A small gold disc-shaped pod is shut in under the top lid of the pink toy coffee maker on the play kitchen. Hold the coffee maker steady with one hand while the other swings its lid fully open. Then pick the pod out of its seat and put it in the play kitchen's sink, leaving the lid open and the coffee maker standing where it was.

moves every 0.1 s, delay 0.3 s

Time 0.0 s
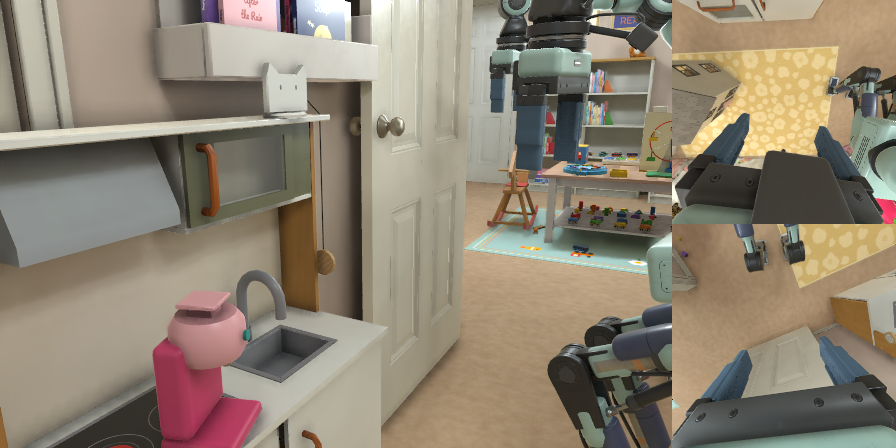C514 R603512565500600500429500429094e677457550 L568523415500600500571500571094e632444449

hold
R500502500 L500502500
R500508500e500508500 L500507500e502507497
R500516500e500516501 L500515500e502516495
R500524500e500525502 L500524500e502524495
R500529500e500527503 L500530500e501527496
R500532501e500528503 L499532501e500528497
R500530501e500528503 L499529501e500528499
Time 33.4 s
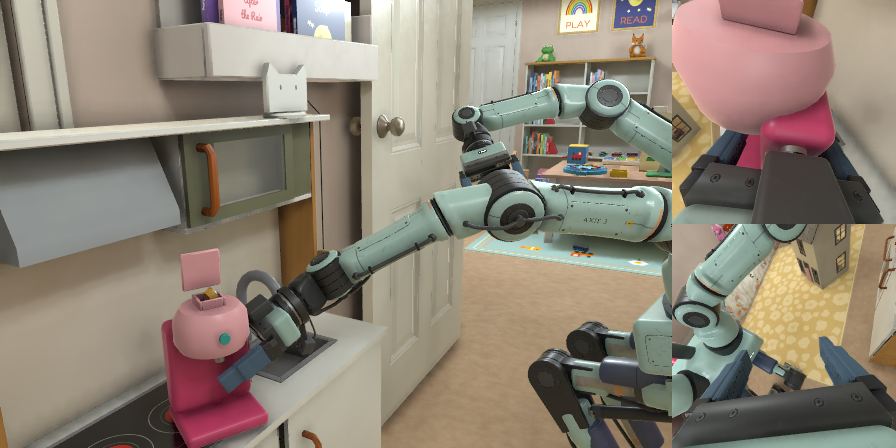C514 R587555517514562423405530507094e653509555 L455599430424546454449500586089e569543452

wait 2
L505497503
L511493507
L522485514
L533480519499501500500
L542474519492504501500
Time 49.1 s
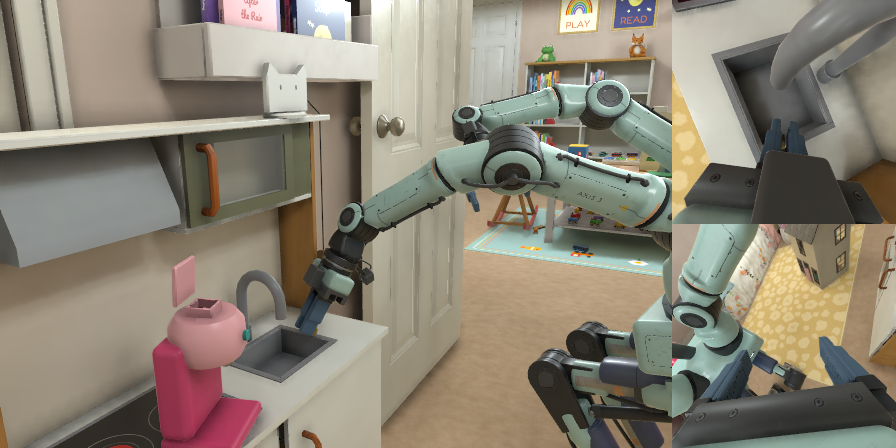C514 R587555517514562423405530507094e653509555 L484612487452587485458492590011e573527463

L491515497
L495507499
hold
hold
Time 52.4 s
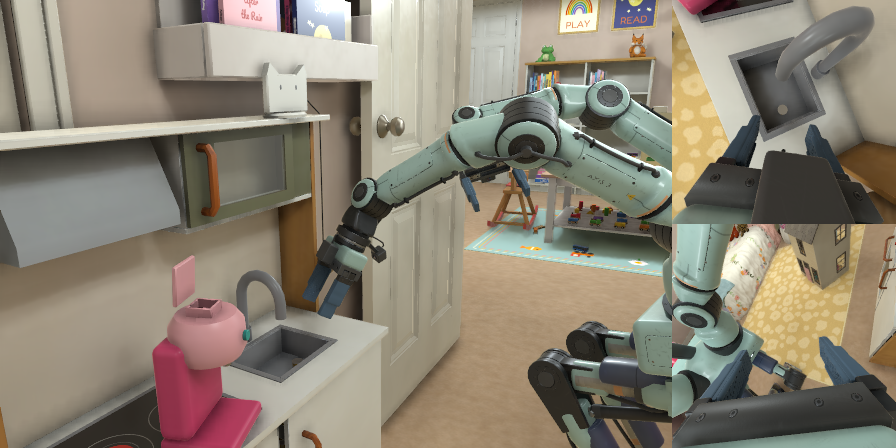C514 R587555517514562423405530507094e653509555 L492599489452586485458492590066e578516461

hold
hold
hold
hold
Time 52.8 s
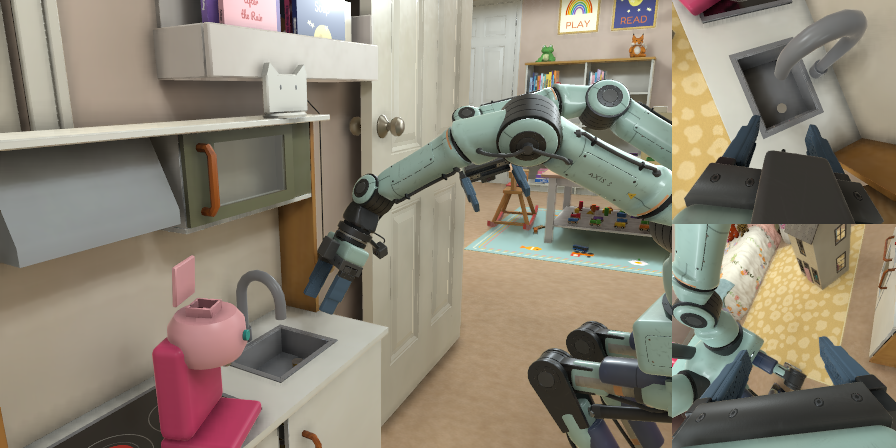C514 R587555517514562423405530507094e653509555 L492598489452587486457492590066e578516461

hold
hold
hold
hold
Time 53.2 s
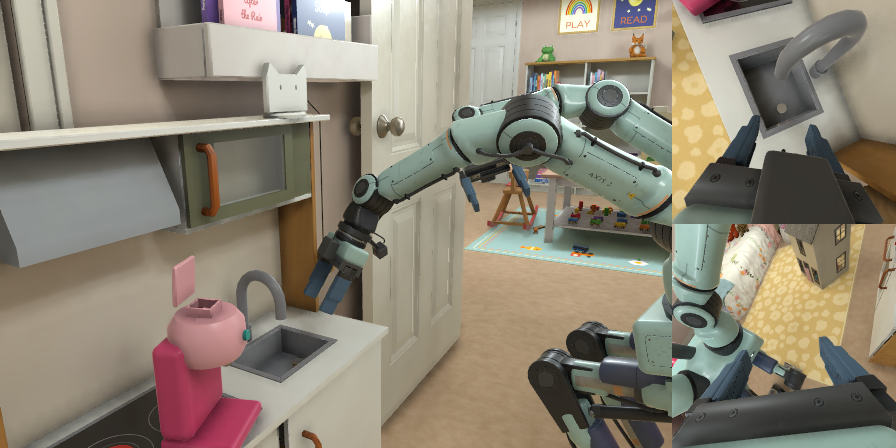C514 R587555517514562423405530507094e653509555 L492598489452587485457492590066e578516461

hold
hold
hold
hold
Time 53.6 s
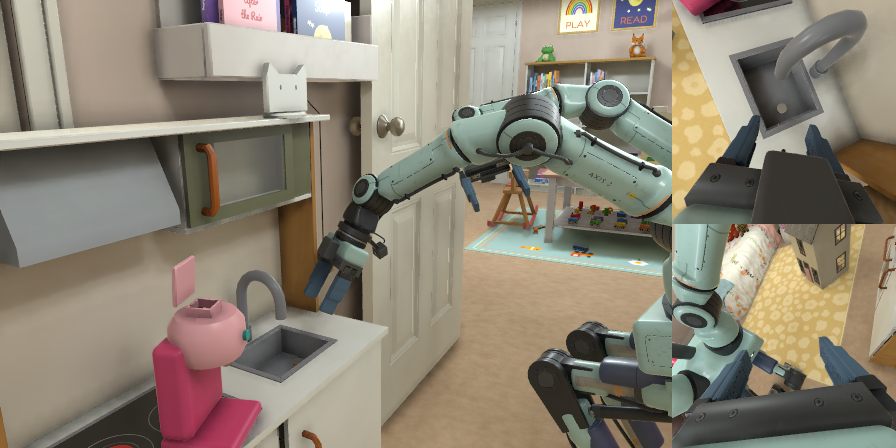C514 R587555517514562423405530507094e653509555 L492598489452587485457492590066e578516461

done
